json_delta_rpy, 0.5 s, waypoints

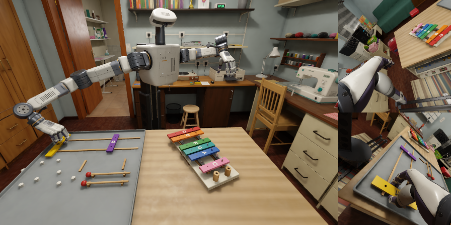R 43 -728 24, 0 0 -100, 65 76 0, 28, tips 15 24 124, 24 67 125, 6 67 126, -10 40 66, -21 39 60. L 450 201 309, 0 0 -100, -88 48 0, 96, tips 15 12 123, 21 -106 124, 4 -106 125, -13 -107 122, -28 -104 102. Base. Camera 935 -762 533, -65 62 -45, 69 72 -1

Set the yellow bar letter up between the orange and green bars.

{"right": {"position": {"x": 1.7, "y": 1.2, "z": 24.1}, "rotation": {"roll": -0.2, "pitch": -0.4, "yaw": 0.7}, "grip": 0.11, "thumb": {"thumb_x": 1.0, "thumb_y": 14.0, "thumb_z": -3.0}, "index": {"index_x": -1.0, "index_y": -7.0, "index_z": -1.0}, "middle": {"middle_x": -0.9, "middle_y": -4.6, "middle_z": -2.8}, "ring": {"ring_x": 0.0, "ring_y": 0.0, "ring_z": -5.1}, "little": {"little_x": 1.0, "little_y": 1.0, "little_z": -4.7}}, "left": {"position": {"x": 0.0, "y": -0.2, "z": 0.1}}, "base": {"forward": -0.5, "left": -0.5, "turn_left": 0.0}}
